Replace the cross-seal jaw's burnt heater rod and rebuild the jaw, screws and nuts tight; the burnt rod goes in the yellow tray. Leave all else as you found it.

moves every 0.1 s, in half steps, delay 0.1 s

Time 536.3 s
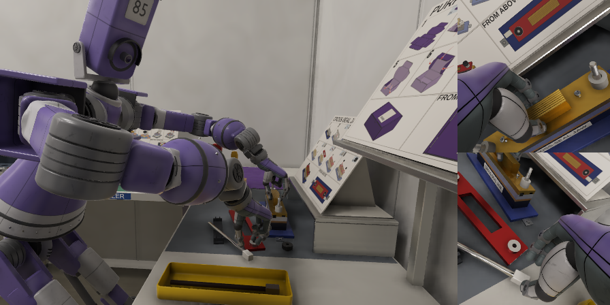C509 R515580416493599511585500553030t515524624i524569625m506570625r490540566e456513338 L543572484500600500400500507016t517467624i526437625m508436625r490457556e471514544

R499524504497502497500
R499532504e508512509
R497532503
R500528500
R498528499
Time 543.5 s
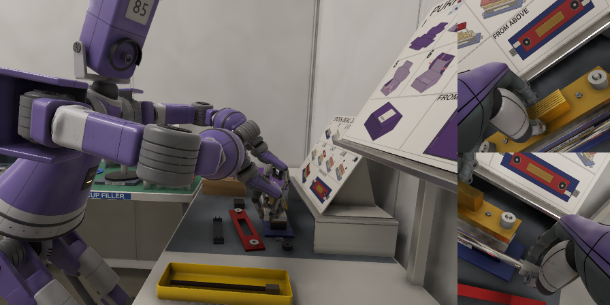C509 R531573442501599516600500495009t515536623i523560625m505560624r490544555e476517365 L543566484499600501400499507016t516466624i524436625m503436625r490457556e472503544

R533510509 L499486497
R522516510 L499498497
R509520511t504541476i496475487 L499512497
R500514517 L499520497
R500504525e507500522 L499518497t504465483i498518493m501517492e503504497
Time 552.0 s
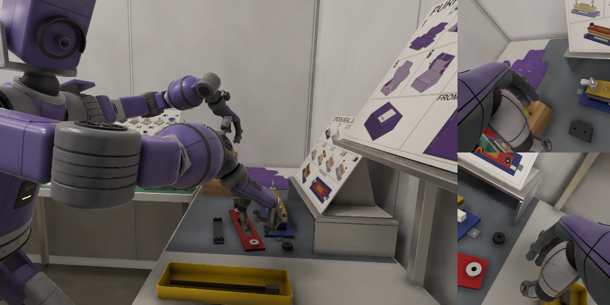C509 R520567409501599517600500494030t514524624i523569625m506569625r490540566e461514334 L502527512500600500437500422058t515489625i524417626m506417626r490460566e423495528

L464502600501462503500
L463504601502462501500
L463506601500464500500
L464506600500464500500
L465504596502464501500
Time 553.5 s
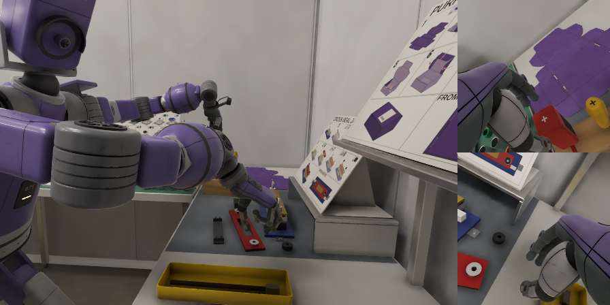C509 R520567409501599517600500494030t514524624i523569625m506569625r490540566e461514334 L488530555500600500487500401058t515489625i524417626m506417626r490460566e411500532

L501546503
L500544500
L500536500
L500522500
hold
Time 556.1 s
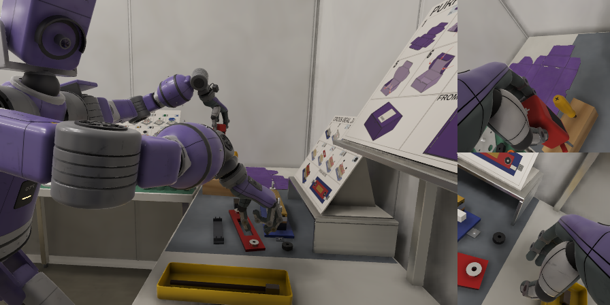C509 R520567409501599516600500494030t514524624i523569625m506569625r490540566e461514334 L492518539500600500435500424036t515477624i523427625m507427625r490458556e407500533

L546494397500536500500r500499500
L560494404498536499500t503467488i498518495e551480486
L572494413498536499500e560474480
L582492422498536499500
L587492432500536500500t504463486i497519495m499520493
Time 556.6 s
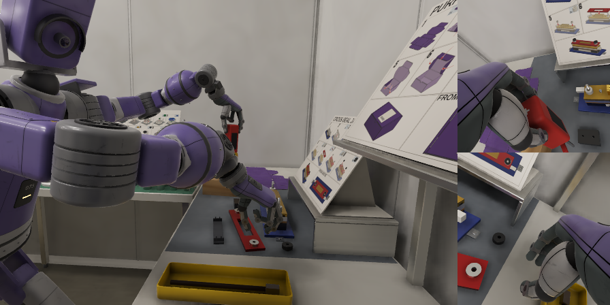C509 R520567409501599516600500494030t514524624i523569625m506569625r490540566e461514334 L506517514500600500414500448036t515478624i525428625m507427625r490457556e418496530

L595492444500536500500t505461485i497520494m499521492
L602494455500536500500
L608494469501534498500e576484452
L606496479501532498500e574480445
L593500488499528497500
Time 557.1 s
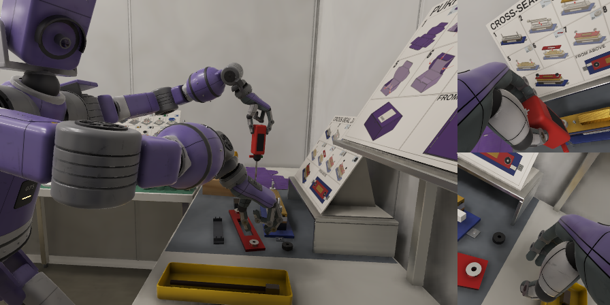C509 R520567409501599516600500494030t514524624i523569625m506569625r490540566e461514334 L532516501499600500402499478036t515478624i524428625m506428625r490457556e438491519

L577508491499524497500
L546522497501514498500
L521530501501506498500
L505524504501502498500
hold
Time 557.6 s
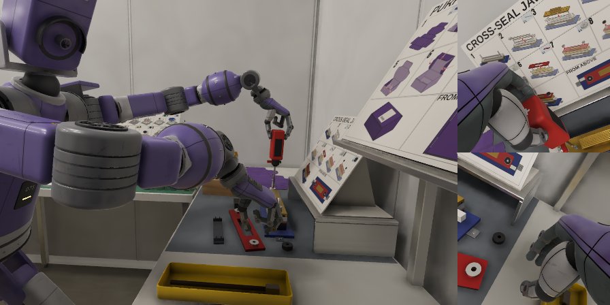C509 R520567409501599516600500494030t514524624i523569625m506569625r490540566e461514334 L546521499499600500400499493036t515478624i524428625m506428625r490457556e450491509

L500498500
hold
L500498500
L500504500
L499510497
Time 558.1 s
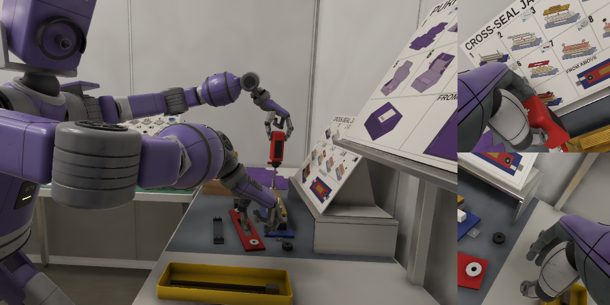C509 R520567409501599517600500494030t514524624i523569625m506569625r490540566e461514334 L546521499500600500400500493036t515478624i524428625m506428625r490457556e450492509

L499514497
L499512497
L500512500
L500510500
L499508502
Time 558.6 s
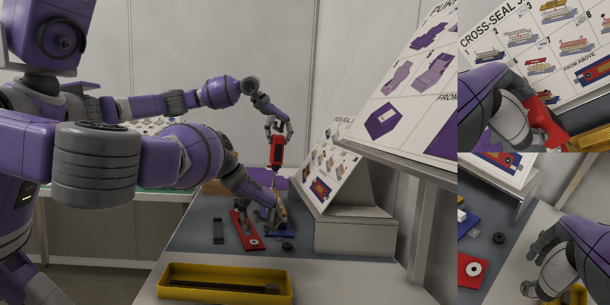C509 R520567409501599517600500494030t514524624i523569625m506569625r490540566e461514334 L546525499500600500400500493036t515478624i524428625m506428625r490457556e450493510

L499510502
hold
hold
hold
L499510502
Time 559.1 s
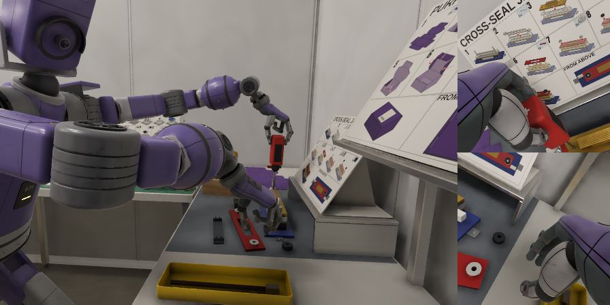C509 R520567409501599517600500494030t514524624i523569625m506569625r490540566e461514334 L546525499500600500400500493036t515478624i524428625m506428625r490457556e449494510

L499512502
hold
L501512503
Lt504460484
hold
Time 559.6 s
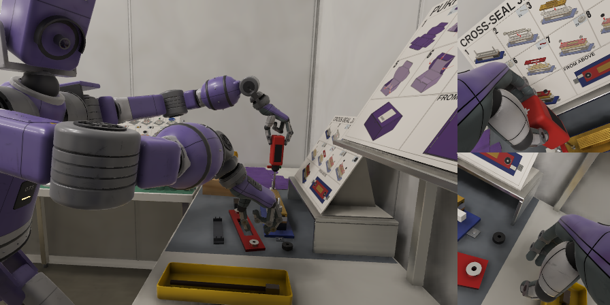C509 R519567409501599517600500494030t514524624i523569625m506569625r490540566e461514334 L546525499501600500400501493036t515478624i524428625m506428625r490457556e449494510

L499512502
hold
hold
hold
hold
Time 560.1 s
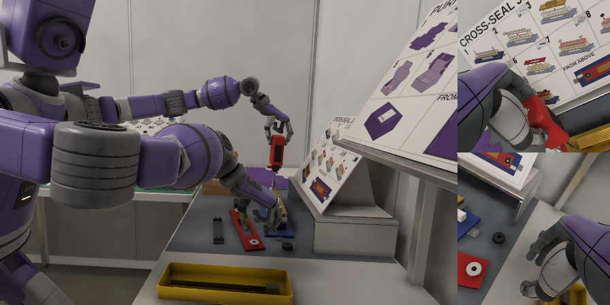C509 R519567409501599517600500494030t514524624i523569625m506569625r490540566e461514334 L546525499501600500400501493036t515478624i524428625m506428625r490457556e449494510

hold
L499514502
hold
hold
L501514504
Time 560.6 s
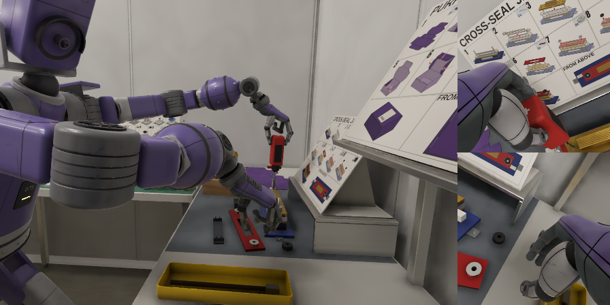C509 R519567409501599517600500494030t514524624i523569625m506569625r490540566e461514334 L545525498501600500400501493036t515478624i524428625m506428625r490457556e449494510

hold
hold
hold
hold
hold
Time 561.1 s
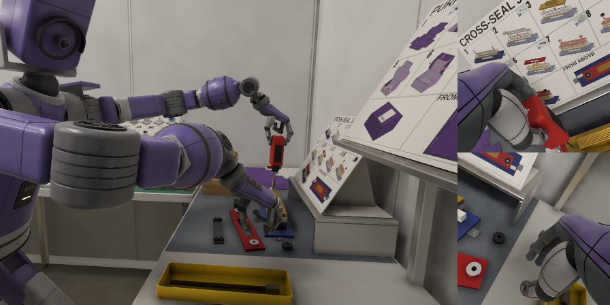C509 R519567409501599517600500494030t514524624i523569625m506569625r490540566e461514334 L546526499501600500400501493036t515478624i524428625m506428625r490457556e449494510

hold
L499514502
hold
hold
hold
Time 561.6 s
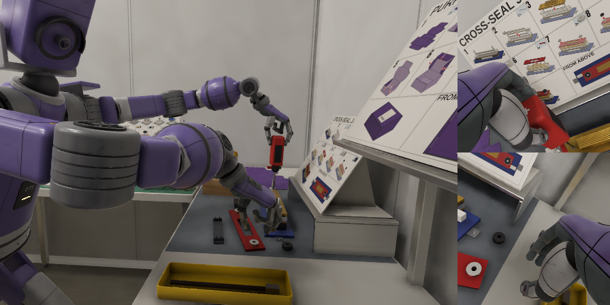C509 R519567409501599517600500494030t514524624i523569625m506569625r490540566e461514334 L546526499501600500400501493036t515478624i524428625m506428625r490457556e449494510

hold
hold
hold
hold
hold
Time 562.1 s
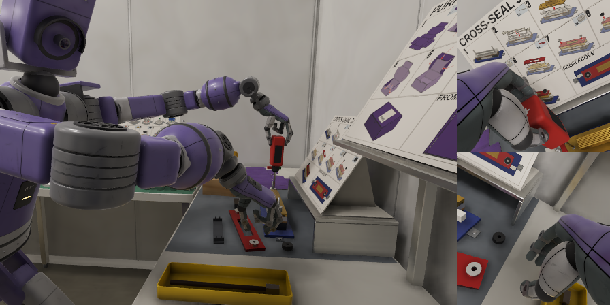C509 R519567409501599517600500494030t514524624i523569625m506569625r490540566e461514334 L546526499501600500400501493036t515478624i524428625m506428625r490457556e449494510

hold
hold
hold
hold
hold
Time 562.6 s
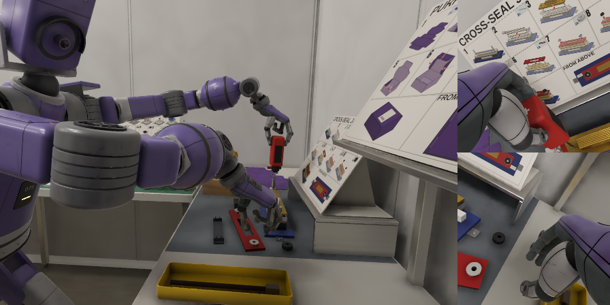C509 R520567409501599517600500494030t514524624i523569625m506569625r490540566e461514334 L546526499501600500400501493036t515478624i524428625m506428625r490457556e449494510

hold
hold
hold
hold
hold
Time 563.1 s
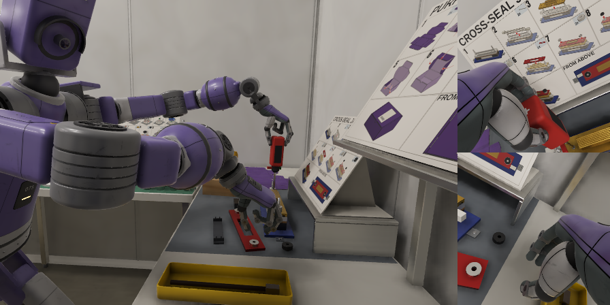C509 R520567409501599517600500494030t514524624i523569625m506569625r490540566e461514334 L546526499501600500400501493036t515478624i524428625m506428625r490457556e449494510

hold
hold
hold
hold
hold
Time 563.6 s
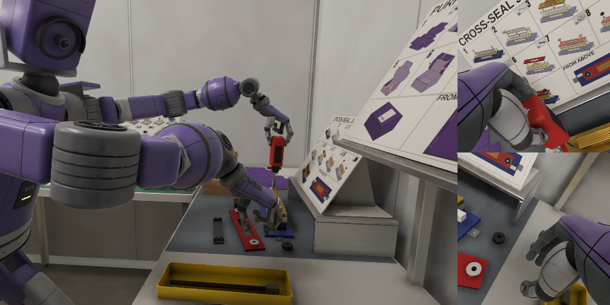C509 R520567409501599517600500494030t514524624i523569625m506569625r490540566e461514334 L546526499501600500400501493036t515478624i524428625m506428625r490457556e449494510

hold
hold
hold
hold
hold
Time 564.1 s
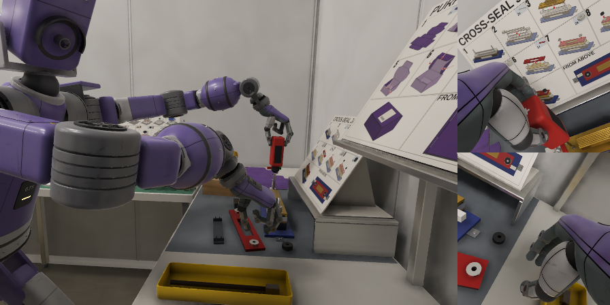C509 R520567409501599517600500494030t514524624i523569625m506569625r490540566e461514334 L546526499501600500400501493036t515478624i524428625m506428625r490457556e449494510

hold
hold
Lt499460484
Lt495459483i499521494m499517493
Lt492459483m500514494
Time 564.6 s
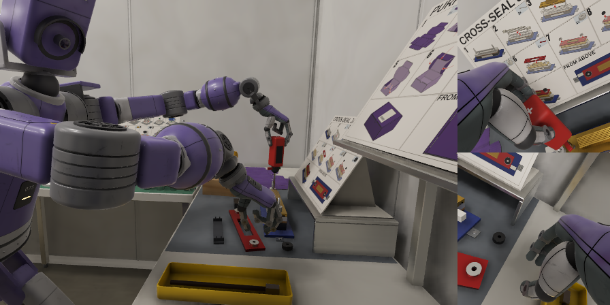C509 R519567409501599517600500494030t514524624i523569625m506569625r490540566e461514334 L545526499501600500400500492035t525479624i522428625m506432624r490457556e449494511

Lt489458483m500513495
Lt486458483m501511495
Lt483458483m500510496
Lt482459483
L502500501502502501500t481459484i501520495
L502492501500496500500t480460484m501509497
